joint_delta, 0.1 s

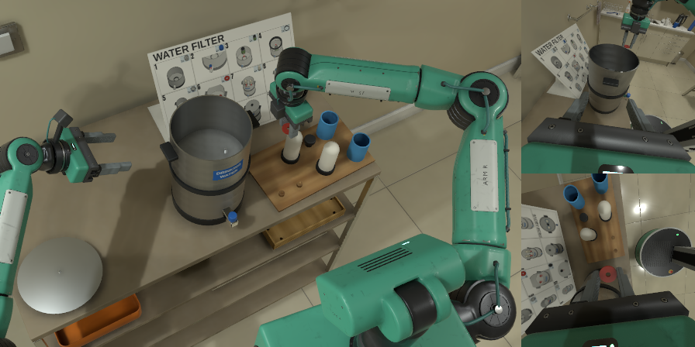R joints 114 25 -107 89 -73 89 -40, 627 -120 279, 2 -11 -99, -99 -17 0, 31. L joints 75 62 -61 90 133 -69 122, 638 281 330, 15 -87 -47, -99 -17 0, 72. Torso joints 638. Base. Camera -99 349 1374, 48 -27 -84, -36 -93 10

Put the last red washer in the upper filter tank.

R516448524435525536492490 B500500500
